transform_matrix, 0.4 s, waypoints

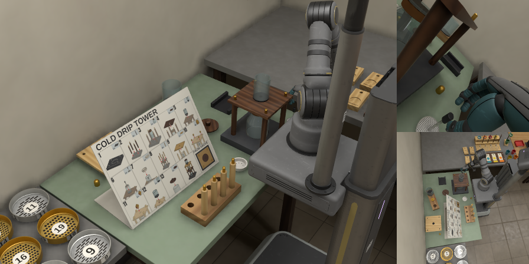R 246 -267 90, 17 0 -98, 98 -3 17, 26, tips 13 20 105, 20 59 105, 5 58 106. Base. Camera -425 1202 1237, 48 -61 -63, -79 -61 -1
matrix: 0.032 0.984 0.173 0.246 1.000 -0.031 -0.003 -0.267 0.002 0.173 -0.985 0.090; gripper: 0.026; thumb: 0.013 0.020 0.105; index: 0.020 0.059 0.105; middle: 0.005 0.058 0.106
base: 0.000 0.000 0.000

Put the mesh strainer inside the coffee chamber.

matrix: 0.031 0.984 0.173 0.248 1.000 -0.031 -0.003 -0.265 0.003 0.173 -0.985 0.072; thumb: 0.013 0.021 0.104; index: 0.020 0.058 0.105
